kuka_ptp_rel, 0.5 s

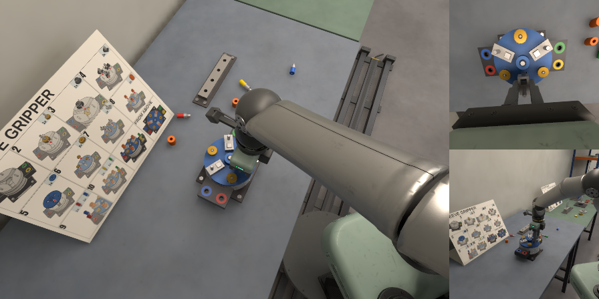R joints -101 37 -67 115 42 57 148, 332 341 122, 0 0 -100, 70 -71 0, 21. Torso joints 523. Base. Camera 155 464 686, 37 -14 -92, -34 -94 1

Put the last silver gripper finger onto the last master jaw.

PTP_REL {A1 1.56, A2 1.35, A3 2.23, A4 0.90, A5 1.98, A6 -2.07, A7 -1.43}
GRIP(0.1)
